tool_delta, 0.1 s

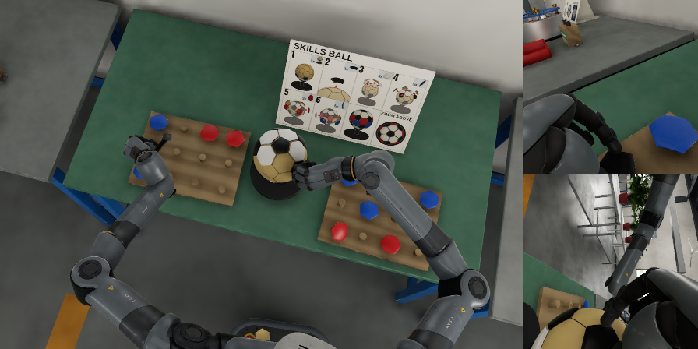R 108 1334 471, -52 66 53, -80 -18 -56, 15, tips 17 25 124, 25 68 125, 6 44 75, -13 40 67. L -351 1504 612, 19 90 38, 91 -1 -42, 12, tips 16 -26 123, 25 -65 125, 6 -45 63, -14 -42 56. Base. Camera 2334, 0 95 33, 100 0 0

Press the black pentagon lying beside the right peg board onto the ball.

R500500501500500500502t500499500i500502501m500500499r500500500 L500499502500500500488t502491498i499507498m500500500r500500500 B500500500
